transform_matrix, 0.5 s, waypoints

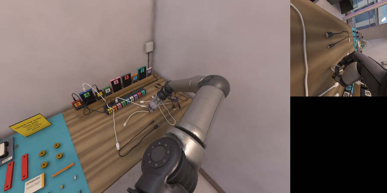R 262 -507 879, 38 -9 -92, 21 98 0, 0, tips 14 33 90, 16 40 91, 6 38 53, -9 36 47. Base. Head -63 46. Camera 86 -75 1493, 31 -61 -72, -89 -45 0
matrix: -0.900 0.206 0.385 0.262 0.188 0.979 -0.085 -0.507 -0.394 -0.004 -0.919 0.879; gripper: 0.000; thumb: 0.014 0.033 0.090; index: 0.016 0.040 0.091; middle: 0.006 0.038 0.053; ring: -0.009 0.036 0.047
base: 0.000 0.000 0.000
head: -1.102 0.809

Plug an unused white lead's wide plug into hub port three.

matrix: -0.953 0.066 0.296 0.274 0.062 0.998 -0.021 -0.445 -0.296 -0.002 -0.955 0.862; thumb: 0.016 0.042 0.086; index: 0.018 0.032 0.086
